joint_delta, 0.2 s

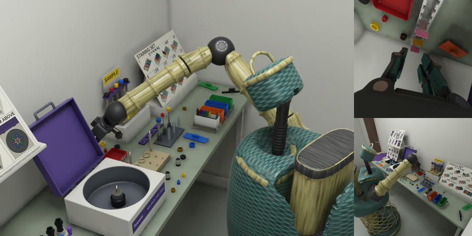R joints 127 -1 62 93 -92 -45 73, 767 312 926, 57 29 -77, -45 89 0, 36. Torso joints 432. Base. Camera -598 977 1922, 66 -55 -52, -65 -76 -2

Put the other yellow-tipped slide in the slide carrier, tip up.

R498497492505490507513500 B500500500
